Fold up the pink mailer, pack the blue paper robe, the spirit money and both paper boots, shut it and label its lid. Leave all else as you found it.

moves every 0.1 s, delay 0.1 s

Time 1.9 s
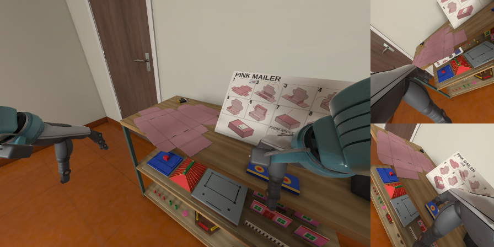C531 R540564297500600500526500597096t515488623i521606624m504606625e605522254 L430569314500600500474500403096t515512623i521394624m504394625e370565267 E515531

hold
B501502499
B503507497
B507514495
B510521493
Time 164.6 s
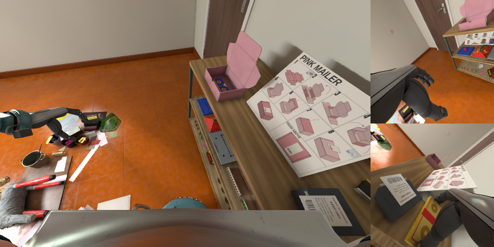C556 R633600241509600502483500598096t515480619i521611622m504610624e590580174 L394608315521598498491500400068t515495624i521411625m504411625e368566217 E500556

Rt500513503 B540530441
B544533436
R500500501 B548535431
B551537426
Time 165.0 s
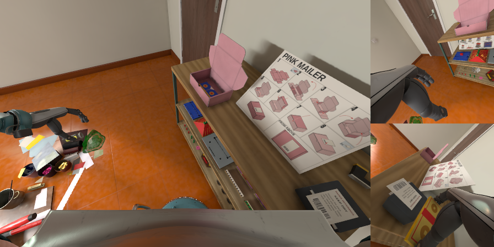C556 R633600241509600502483500598096t516480619i521611622m504610624e588580174 L394608315521598498491500400068t515495624i521411625m504411625e367566221 E500556

B553538423
B554539422
B554539422
B554539422
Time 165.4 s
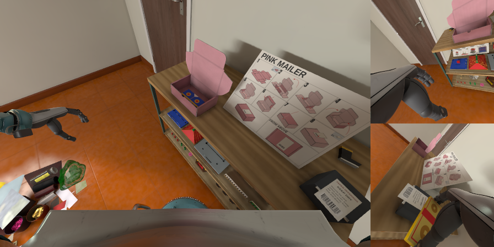C556 R633600241509600502483500598096t516480619i521611622m504610624e592580174 L395608315521598498491500400068t515495624i521411625m504411625e369566214 E500556

B553538424
Rt498512503i499480506m501491501 B551536427
B548534431
B544532436
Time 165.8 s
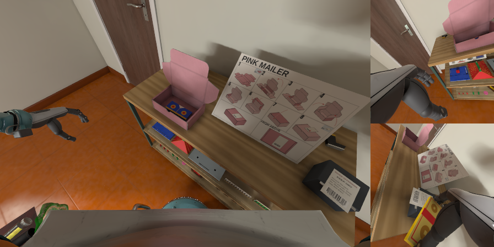C556 R633600241509600502483500599096t516480619i521611622m504610624e591580174 L395608314521598498491500400068t515495624i521411625m504411625e369566215 E500556

B540530442
B535527448
B529523456
B524518464
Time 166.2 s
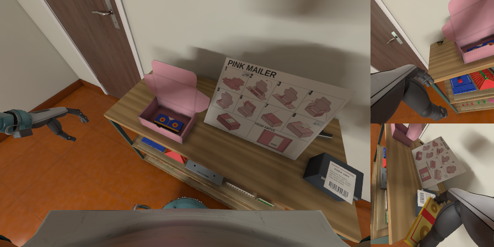C556 R633600241509600501483500599096t516479619i521610622m505609624e590580174 L395608314521598498491500400068t515495624i521411625m504411625e368566217 E500556

B518514473
B511509482
B505504492
hold
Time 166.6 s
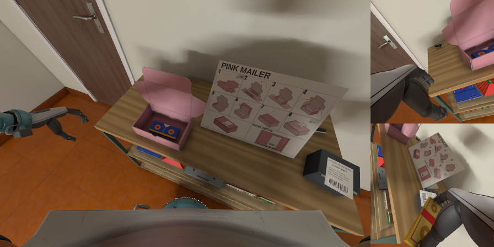C556 R633600241509600501483500599096t516479619i521610623m505609624e589580174 L395608314521598498491500400068t515495624i521411625m504411625e367566220 E500556

hold
hold
hold
hold
R486503519499496503500
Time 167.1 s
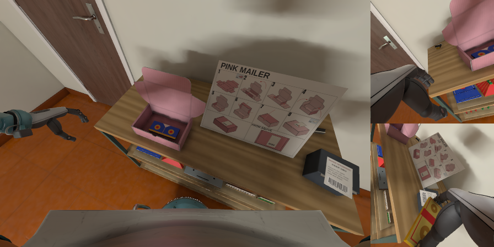C556 R633600241509600501483500599096t516479619i521610623m505609624e588580174 L394608314521598498491500400068t515495624i521411625m504411625e367566221 E500556

R472506537498493506500
R467508546497491507500
R467508546497491507500
R466507545497491508500
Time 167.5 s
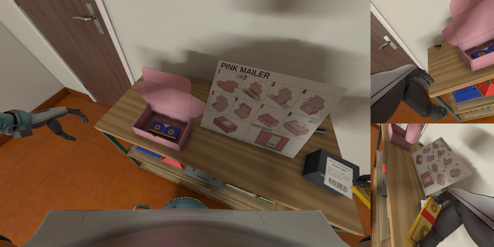C556 R622603256501600498473502596096t516479619i521610623m505609624e597581181 L394608314521598498491500400068t515495624i521411625m504411625e367566221 E500556

R466507545498491508500
R466508546498491508500
R466508546498491508500
R466507545498491508500
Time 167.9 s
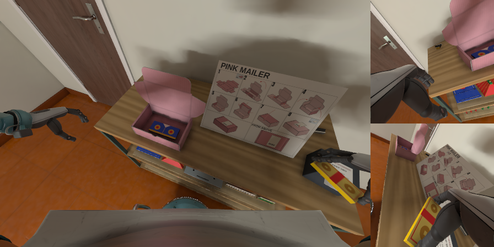C556 R609606272491599494461502592096t516479619i521610623m505609624e606581190 L394608314521598498491500400068t515495624i521411625m504411625e367566221 E500556

R466507545498491507500
R464506542498491506500
R461504537499490506500
R456502531500489505500
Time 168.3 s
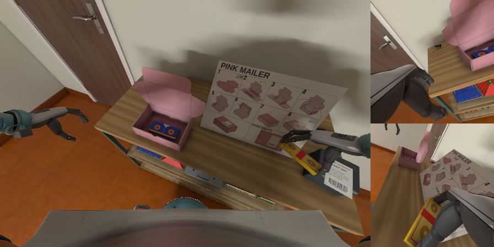C556 R591609293482597487447502585096t516479619i521610623m505609624e620578213 L394608314521598498491500400068t515495624i521411625m504411625e367566221 E500556

R451500525500488503500
R447498518500487501500e508494542
R445496513501487501500e500502542
R444496512502486501500e491512545
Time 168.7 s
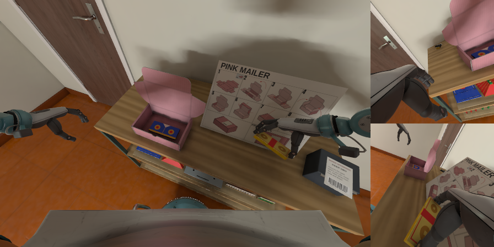C556 R573609301482597482434501575096t516479619i521610623m505609624e624575227 L394608314521598498491500400068t515495624i521411625m504411625e367566221 E500556

R443496512501486501500e482521548
R442495512501486501500e473525550
R442495512502486500500e466525549
R442497512503488499500
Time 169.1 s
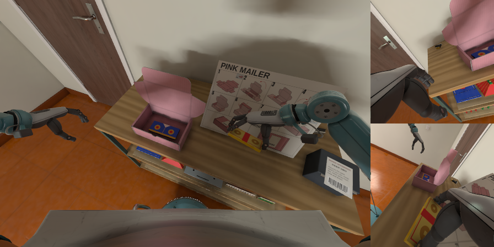C556 R550608306485597480420501561096t516479619i521610623m505609624e617582247 L394608314521598498491500400068t515495624i521411625m504411625e367566221 E500556

R443498513504490499500
R444499514506492498500
R445501515508494497500
R445503515510496496500
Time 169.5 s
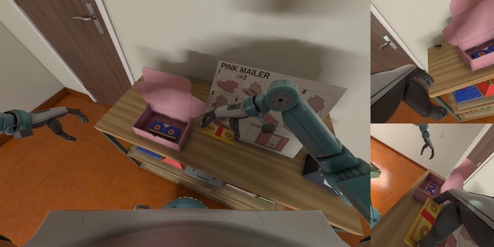C556 R523607312492598484411500546096t516479619i521610623m505609624e595591270 L394608315521598498491500400068t515495624i521411625m504411625e367566221 E500556

R445503516511498495500
R445503516511498495500
R445504517512498496500
R445504517512498496500
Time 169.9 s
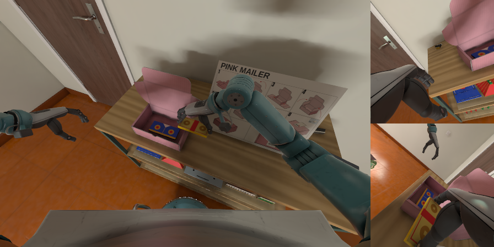C556 R500609320500600499409501542096t516479619i521610623m505609624e576591281 L394608315521598498491500400068t515495624i521411625m504411625e367566221 E500556

R445504516511498496500
R445504516511498496500
R449504516511498496500
R468503510507499498500
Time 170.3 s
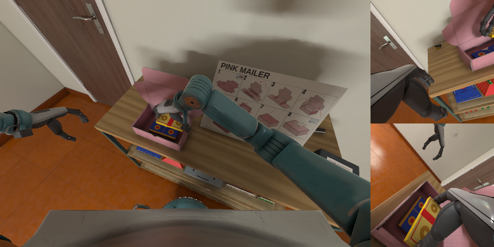C556 R480610326506599513408501540096t516479619i521610623m505609624e560589287 L394608315521598498491500400068t515495624i521411625m504411625e367566221 E500556

R489501504
R500500501501500501500
hold
hold
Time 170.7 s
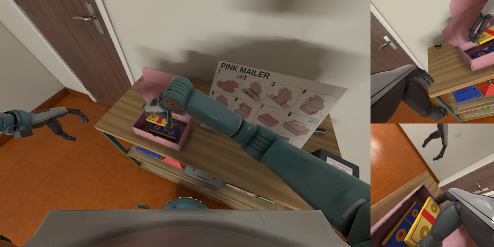C556 R471611329508598519408500539096t516479619i521610623m505609624e553587288 L394608315521598498491500400068t515495624i521411625m504411625e367566221 E500556

R501520501
R503538502
R503543501
R501537501
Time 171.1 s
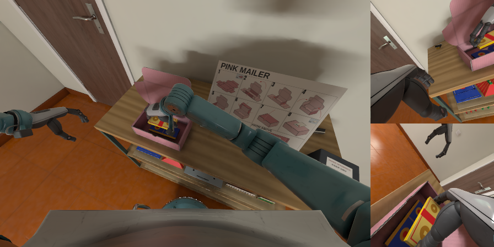C556 R472619330508598519408500539096t516479619i521610623m505609624e554590286 L394608315521598498491500400068t515495624i521411625m504411625e367566221 E500556

R500529500
R500519500
R500509500
hold
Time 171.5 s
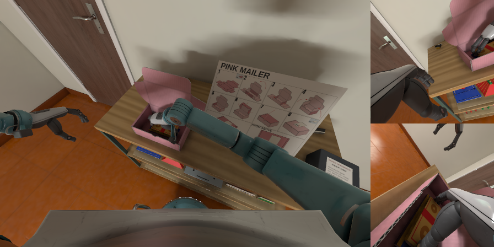C556 R472631330508598519408500539096t516479619i520610623m505609624e555594282 L394608315521598498491500400068t515495624i521411625m504411625e367566221 E500556

hold
Rt502510503i501486504m500494501
R501502499t498503501i500496502m500498500
Rt499499500i500501500m500501500
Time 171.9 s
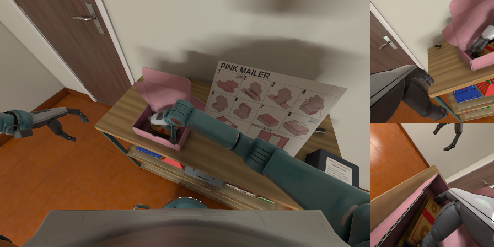C556 R472631330507598520408498539096t516479619i520610622m505609624e555594282 L394608315521598498491500400068t515495624i521411625m504411625e367566221 E500556

R500500500t499498499i500501500m500501500
R500496500t500498498i500501499m500501499
R500491500t499498498i500501499m500502498
R500480499t499496497i500509495m500506496
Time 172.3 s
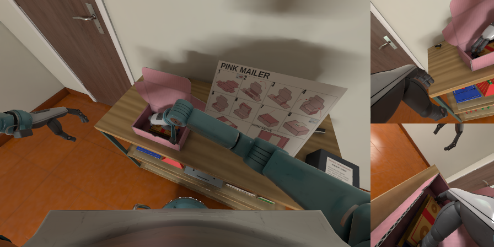C556 R472630330508598519408500539096t516477617i520611622m505611623e555594282 L394608315521598498491500400068t515495624i521411625m504411625e367566221 E500556

R500468497t497493495i500510493m500511493
R500459497t498495497i501512492m500509494
R500459497t501499498i501507494
R500474498i501503497
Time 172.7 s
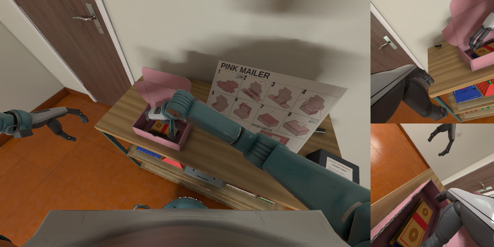C556 R472619329508598519408500539096t514470613i520619617m504621617e555591285 L394608315521598498491500400068t515495624i521411625m504411625e367566221 E500556

R500491499t501501500
hold
hold
hold
R518496487492500503500t501505503i500494504m500494504
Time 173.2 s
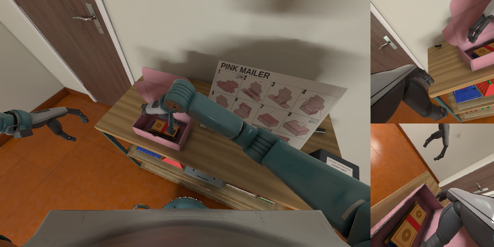C556 R472612328508598519408500539096t514472613i521622614m504622615e554589287 L394608315521598498491500400068t515495624i521411625m504411625e367566221 E500556

R537493474485499506500t501512507i500488508m500488508
R546492469482499507500i500487508m500488508
R546492469481499507500i500488507m500489506
R545492469481499507500t500503502i500494503m500494503
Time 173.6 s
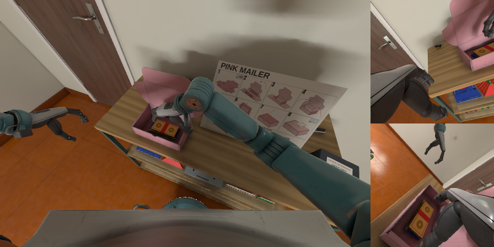C556 R484610319501600503408500538096t515481619i521612621m504612622e565592284 L394608315521598498491500400068t515495624i521411625m504411625e367566221 E500556

R546492468481498507500t500503502i500496502m500496501
R546492468481498507500t500505503
R546492468481499507500t500504500i500494502m500496500
R546493469481499506500t500499499i500499500m499500500
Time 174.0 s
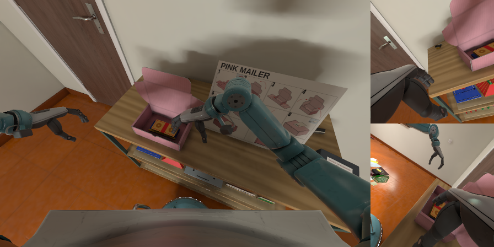C556 R503606305490597477407499536096t515486622i521605624m505606625e582595275 L394608315521598498491500400068t515495624i521411625m504411625e367566221 E500556

R546493470482500505500t500502501
R548493475486502504500i500503499m500501500
R550493480491505502500
R552492487496509498500e540484464
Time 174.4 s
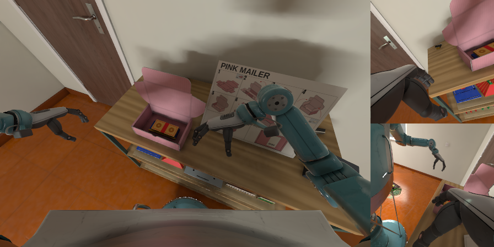C556 R522603292482588455407500537096t515488623i521604624m504605625e599594262 L394608315521598498491500400068t515495624i521411625m504411625e367566221 E500556

R554492492500512495500e539479463
R555492497503513493500e539473461
R556492499506514492500e535469458
R556492500507515492500e527471455
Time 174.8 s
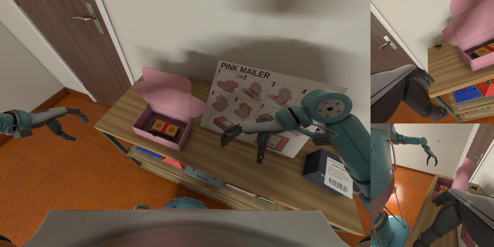C556 R547599288479589459416505554096t515489623i521605624m504605625e619582241 L394608314521598498491500400068t515495624i521411625m504411625e367566221 E500556

R556492500507516492500e516481456
R555492501507516491500e505493461
R555492501507515491500e497502467
R556493501507515491500e493507472
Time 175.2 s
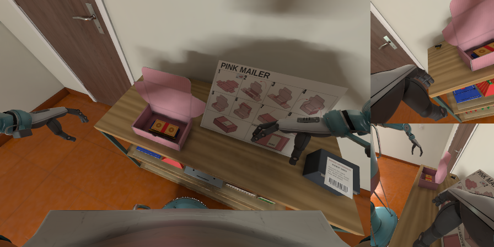C556 R571595289482595474432507573096t515489623i521605624m504605625e622578224 L394608314521598498491500400068t515495624i521411625m504411625e367566221 E500556

R557493500506516491500
R556493501506516491500
R556493501507516491500
R555494501507516491500
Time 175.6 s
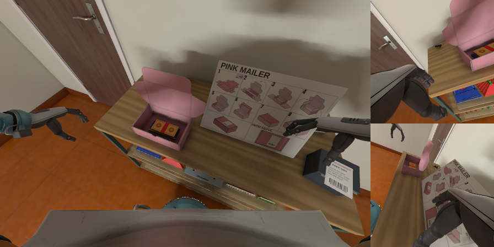C556 R592592289488598486448506585096t515489623i521605624m504605625e619580217 L394608314521598498491500400068t515495624i521411625m504411625e367566221 E500556

R555495502506516491500
R553499505505516492500
R551505509505517493500
R549512513503518493500
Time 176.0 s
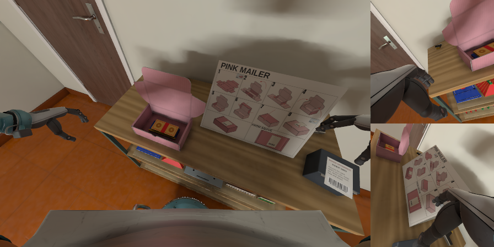C556 R618591291499600498473502596096t515489623i521605624m504605625e617582213 L394608314521598498491500400068t515495624i521411625m504411625e367566221 E500556

R546518518502519494500
R544524522501519494500
R542528524500519495500
R539530526500518496500
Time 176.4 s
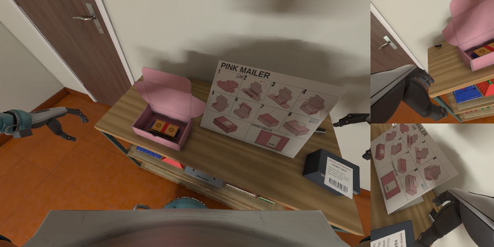C556 R635597298505600499496501600096t515489623i521605624m504605625e618582214 L394608314521598498491500400068t515495624i521411625m504411625e367566221 E500556

R536530529501517497500
R529531533501513498500
R521531536501509500500
R512532540501504502500
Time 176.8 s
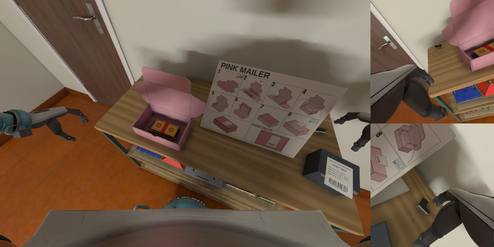C556 R650609310508600497519501598096t515489623i521605624m504605625e620581223 L394608314521598498491500400068t515495624i521411625m504411625e367566221 E500556

R506533544502500504500
R502534546502498505500
R500532544502498505500
R499520529
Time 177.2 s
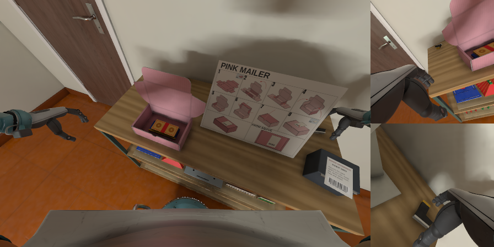C556 R654623327502600498522501598096t515489623i521605624m504605625e620580239 L394608314521598498491500400068t515495624i521411625m504411625e367566221 E500556

hold
hold
hold
hold
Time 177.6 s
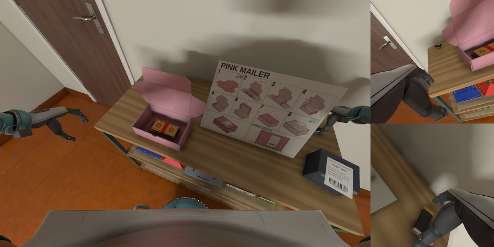C556 R653627335500600499521500598096t515489623i521605624m504605625e618581247 L394608314521598498491500400068t515495624i521411625m504411625e367566221 E500556

hold
R500507500500499500500t500501500m500497500
R500514500500498500500t500507501i500494501m500491500
R501517500500497500500t500510501i500491501m500487500
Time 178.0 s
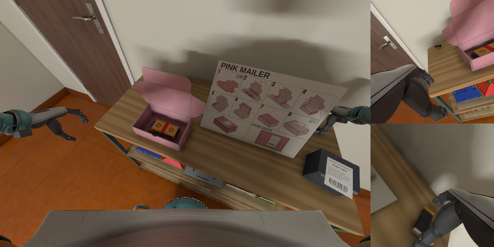C556 R653629335500600500520500598096t515489623i521605624m504604625e618581248 L394608314521598498491500400068t515495624i521411625m504411625e367566221 E500556

R501515500t500514500i500490500m500487500
R501509500501499500500t500512500i500488500m500488500
Rt500511500i500488500m500495500
Rt500502500i500494500m500499500
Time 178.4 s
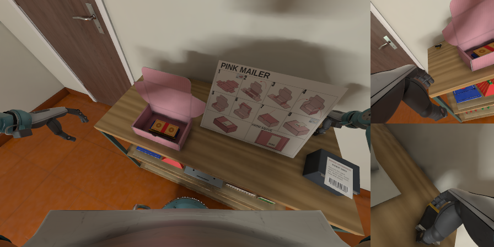C556 R654634335500600500517500598072t516504624i521592625m504589625e616583249 L394608314521598498491500400068t515495624i521411625m504411625e367566221 E500556

Rt500505500i500499500m500499500
Rt500511500i500496500m500497500
Rt500517499i500492500m500495500
Rt501519499i500490500m500493500
R500494499i500489500
R501480496499499500500m500492499
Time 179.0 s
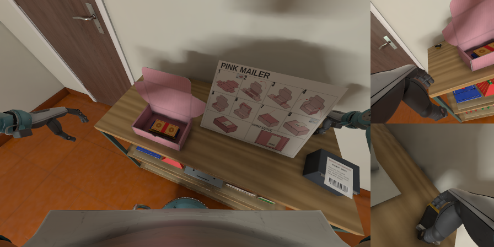C556 R654634335500600500517500598066t515507624i521588625m504589625e616583249 L395608314521598498491500400068t515495624i521411625m504411625e367566221 E500556

R505470487500497499500
R510469473500495497500
R514472461500493496500e512490465
R516473456499491496500e509491464
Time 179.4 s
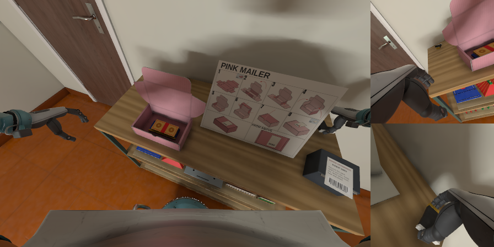C556 R656624329503600500513499599065t516507624i521587625m504588625e620579241 L394608314521598498491500400068t515495624i521411625m504411625e367566221 E500556

R512475456499491497500
R505477459499491499500
R493480464499492502500
R480483469499493504500
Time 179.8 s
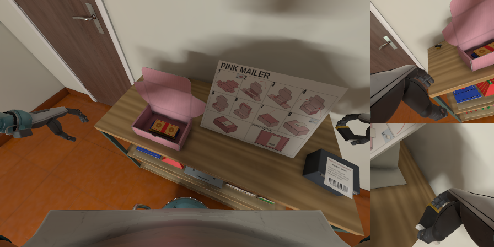C556 R661613311507600500501499600065t516507624i521587625m504588625e623577227 L394608314521598498491500400068t515495624i521411625m504411625e367566221 E500556

R468486475498494507500
R458489479498494510500
R451491482498494512500
R448492484498495513500
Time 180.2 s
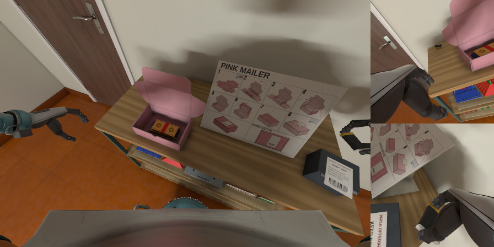C556 R645607299497600499490500599065t516507624i521587625m504588625e619581216 L394608314521598498491500400068t515495624i521411625m504411625e367566221 E500556

R448492484497495513500
R448492484497495513500
R448492485498494512500
R447493486498493512500
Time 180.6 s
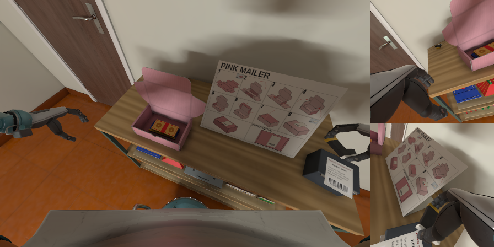C556 R626603292482598496483501599065t516507624i521587625m504588625e615584212 L394608314521598498491500400068t515495624i521411625m504411625e367566221 E500556

R446495489498491511500
R445497493498489509500
R445499498498486507500
R444501502498484505500
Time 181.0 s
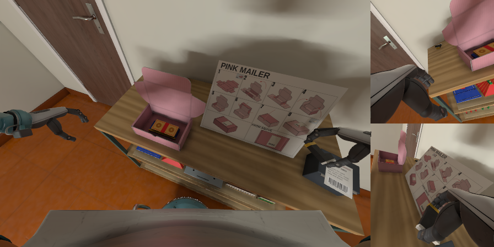C556 R603601288470595490471501596065t516507624i521587625m504588625e611588209 L394608314521598498491500400068t515495624i521411625m504411625e367566221 E500556

R443502504498482504500
R443502506498481503500
R443502506499481503500
R442503506499482503500
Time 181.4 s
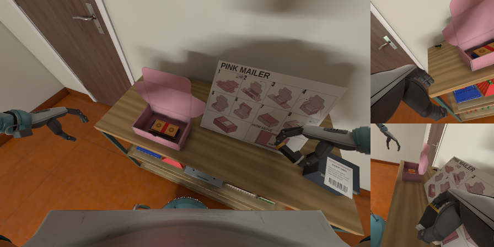C556 R579601288470593479447502585065t516507624i521587625m504588625e613588215 L394608314521598498491500400068t515495624i521411625m504411625e367566221 E500556

R442503506499482503500
R442503506499481503500e497505547
R442503507499481503500e486512551
R442502508500483503500e476517552
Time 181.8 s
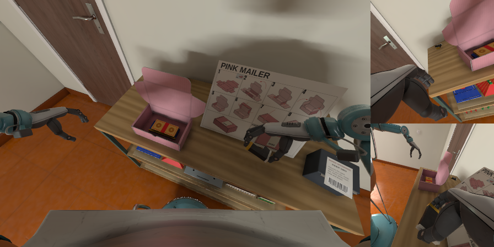C556 R555603290474591469426502567065t516507624i521587625m504588625e615588232 L394608314521598498491500400068t515495624i521411625m504411625e367566221 E500556

R443502511501485502500e469518551
R444503514502488500500e463517549
R446503518505491499500e460513544
R447504522507494498500e459510539
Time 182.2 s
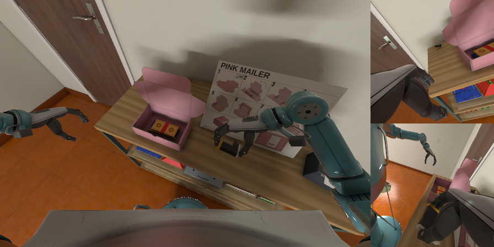C556 R531604294481591464413501549065t516507624i521587625m504588625e603594253 L394608314521598498491500400068t515495624i521411625m504411625e367566221 E500556

R448504525508497497500e458506536
R448504526509499497500e457503533
R449504527509499497500
R449504527509499497500
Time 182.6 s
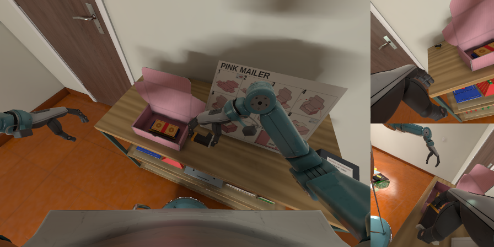C556 R510606304487595472410500543065t516507624i521587625m504588625e586597269 L394608315521598498491500400068t515495624i521411625m504411625e367566221 E500556

R449504527510499496500
R448504526510499496500e461487526
R448505526510499497500e464482526
R449505527510499497500
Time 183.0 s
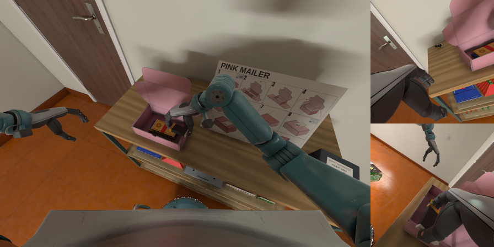C556 R486608317494599485409501541065t516507624i521587625m504588625e565592284 L394608315521598498491500400068t515495624i521411625m504411625e367566221 E500556

R450505527510499497500
R449504527510498496500e457477517
R460503521508499497500e469476516
R480501511e487486509
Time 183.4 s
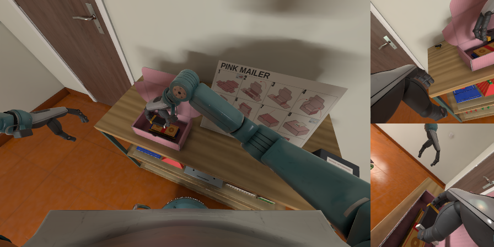C556 R468611327499600496408501539065t516507624i521587625m504588625e551586289 L394608315521598498491500400068t515495624i521411625m504411625e367566221 E500556

hold
hold
hold
R499517501e505500500
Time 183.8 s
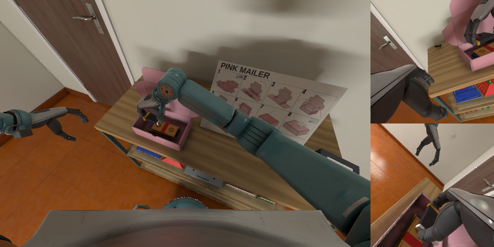C556 R463611330500600500408500539065t516507624i521587625m504588625e548582292 L394608314521598498491500400068t515495624i521411625m504411625e367566221 E500556

R500532501e506504498
R501535500e504508495
R500530499
R500522500
